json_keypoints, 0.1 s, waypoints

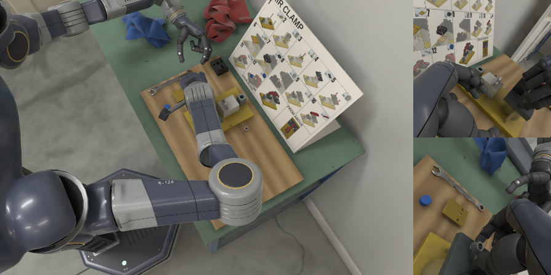R 465 54 120, 21 -2 -98, 7 100 -1, 0, tips 15 37 124, 16 59 125, 6 44 72, -10 40 64, -21 40 58. L 517 174 139, -49 -74 -46, -83 56 0, 51, tips 15 -14 124, 23 -79 125, 7 -80 126, -10 -40 65, -21 -39 59. Base. Camera 267 -411 1049, 16 33 -93, 88 -48 -2
{"right": {"points": [439.3, 56.5, 237.4, 464.2, 44.1, 120.3, 465.6, 64.1, 120.1], "thumb": [15.1, 36.6, 123.7], "index": [16.4, 59.4, 125.3], "middle": [6.2, 43.9, 71.9], "ring": [-9.8, 40.5, 63.7], "little": [-21.0, 39.8, 57.7]}, "left": {"points": [576.6, 262.5, 194.6, 488.0, 193.8, 139.2, 546.6, 154.4, 139.3], "thumb": [14.5, -14.0, 124.1], "index": [23.3, -79.2, 125.5], "middle": [6.9, -79.9, 125.7], "ring": [-10.3, -40.4, 65.5], "little": [-21.5, -38.9, 59.4]}, "base": [0.0, 0.0, 0.000]}

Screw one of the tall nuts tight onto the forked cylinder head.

{"right": {"points": [440.2, 64.7, 237.7, 459.9, 45.6, 120.5, 467.5, 64.0, 120.5], "thumb": [16.7, 50.3, 118.8], "index": [18.2, 45.1, 119.9], "middle": [6.3, 43.9, 67.5], "ring": [-9.7, 40.4, 59.5], "little": [-20.9, 39.9, 54.9]}, "left": {"points": [576.5, 262.3, 194.6, 488.1, 194.0, 138.5, 546.4, 154.6, 138.7], "thumb": [14.5, -14.3, 124.1], "index": [24.3, -79.8, 125.5], "ring": [-10.4, -40.4, 65.6], "little": [-21.4, -39.7, 58.4]}, "base": [0.4, 0.1, 0.000]}
